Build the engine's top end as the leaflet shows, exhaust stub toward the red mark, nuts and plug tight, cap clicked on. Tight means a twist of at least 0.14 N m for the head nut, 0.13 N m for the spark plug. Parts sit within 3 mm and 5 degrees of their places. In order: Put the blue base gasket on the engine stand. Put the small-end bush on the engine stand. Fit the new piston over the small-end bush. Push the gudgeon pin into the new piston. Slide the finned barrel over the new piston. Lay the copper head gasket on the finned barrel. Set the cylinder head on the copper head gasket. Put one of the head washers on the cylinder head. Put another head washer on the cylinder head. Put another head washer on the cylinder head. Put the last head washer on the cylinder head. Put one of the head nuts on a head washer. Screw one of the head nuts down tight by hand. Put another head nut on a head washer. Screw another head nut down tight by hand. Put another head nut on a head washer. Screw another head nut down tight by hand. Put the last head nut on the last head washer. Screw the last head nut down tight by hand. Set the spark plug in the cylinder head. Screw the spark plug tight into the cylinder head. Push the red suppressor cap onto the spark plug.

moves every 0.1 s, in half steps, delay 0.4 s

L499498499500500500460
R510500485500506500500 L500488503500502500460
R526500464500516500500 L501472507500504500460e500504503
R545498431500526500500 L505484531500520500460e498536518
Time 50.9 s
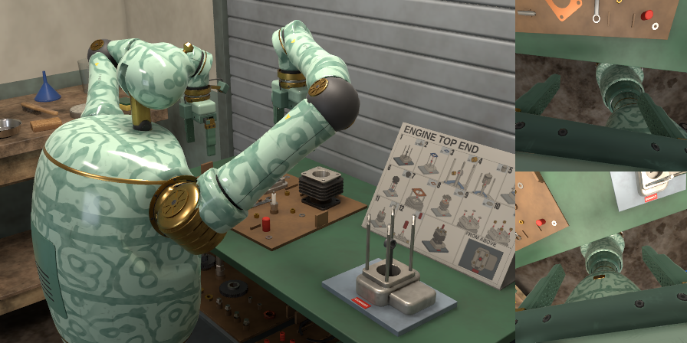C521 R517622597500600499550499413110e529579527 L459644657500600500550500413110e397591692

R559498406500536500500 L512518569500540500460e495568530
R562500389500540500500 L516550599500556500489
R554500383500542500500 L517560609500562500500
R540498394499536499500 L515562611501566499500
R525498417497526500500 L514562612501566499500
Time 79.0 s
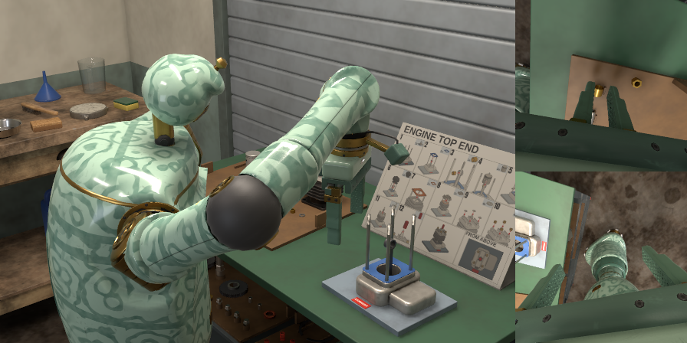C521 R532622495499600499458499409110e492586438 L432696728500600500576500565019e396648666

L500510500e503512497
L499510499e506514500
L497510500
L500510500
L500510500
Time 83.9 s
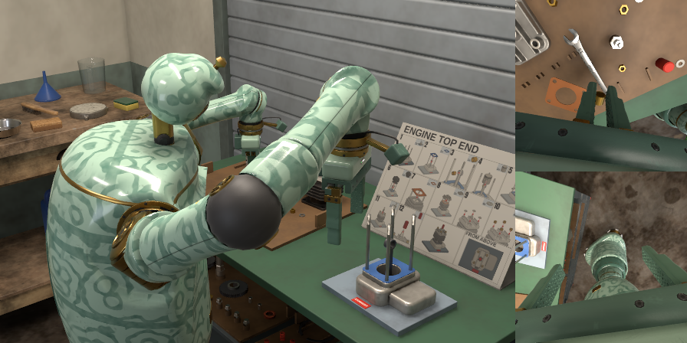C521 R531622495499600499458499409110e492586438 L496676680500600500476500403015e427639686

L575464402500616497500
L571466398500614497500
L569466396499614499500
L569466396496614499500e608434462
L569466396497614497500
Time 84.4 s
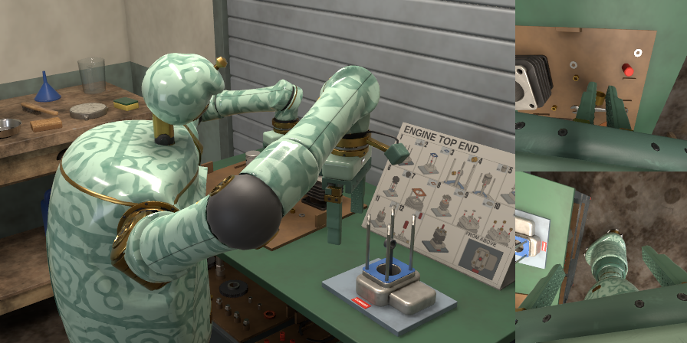C521 R532622496499600499458499409110e492586438 L517668657499600500404499470015e455625690

L567464396497614497500
L562466392497614497500
L561468391497612497500
L558468388497614497500
L555466385497616497500e588486412
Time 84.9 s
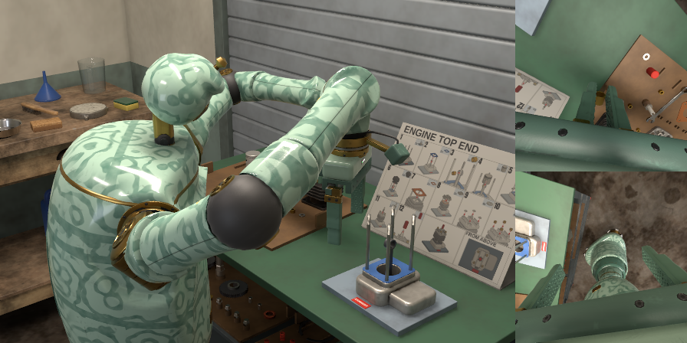C521 R532622495499600499458499409110e492586438 L537658628499600501432499573015e484610680

L554466383497616497500e581488405
L553470385499614496500e575502399
L554478383499614496500
L547488396497600497500
L535498421499576499500
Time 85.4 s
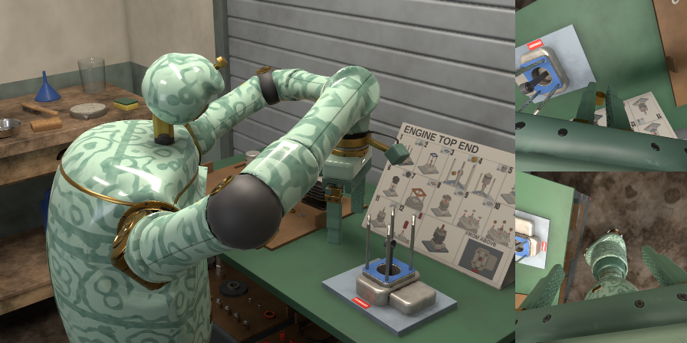C521 R532622495499600499458499409110e492585438 L551651602499600500517500599015e508605659

L520502452499548499500
L509500477500522497500
hold
hold
hold
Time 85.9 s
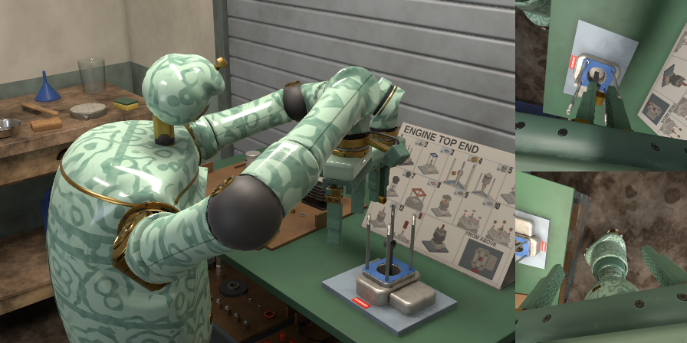C521 R532622495499600499458499409110e492586438 L561649579499600500581500559015e521610637

L501526501
L503556500
L503578500
L503584500499498499500
L500576500
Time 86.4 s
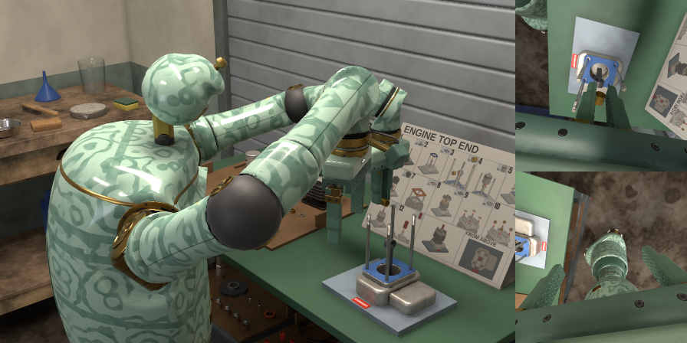C521 R532622495499600499458499409110e492586438 L562650579501600500582499557015e522612636

L500562500
L500534500
hold
hold
hold
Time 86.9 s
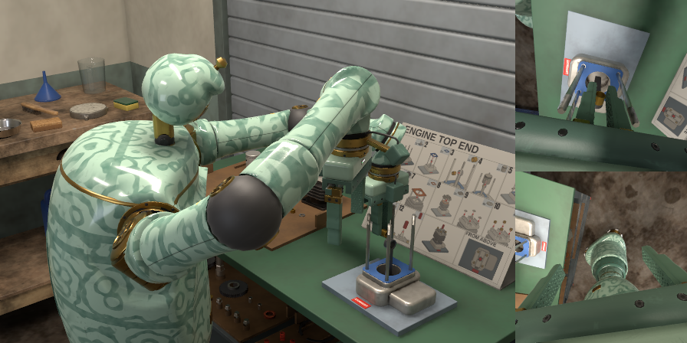C521 R532622495499600499458499409110e492586438 L562670579501600500582499557015e523626638

L499498499
L497498497501500501500
L499498496
hold
L500500497
L500500497
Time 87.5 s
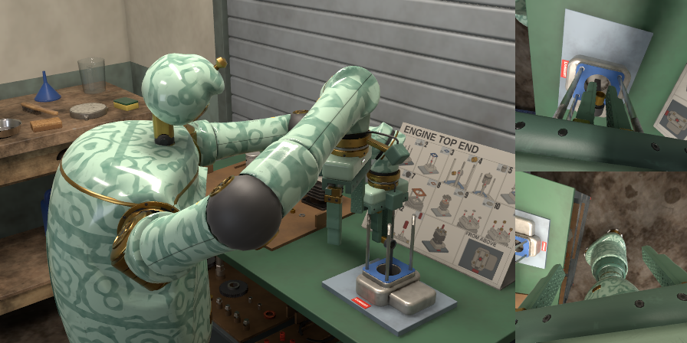C521 R532622495499600499458499409110e492586438 L562672578500600501582499557015e523627638

L501500496
hold
L500498497
L501498496
L501498496
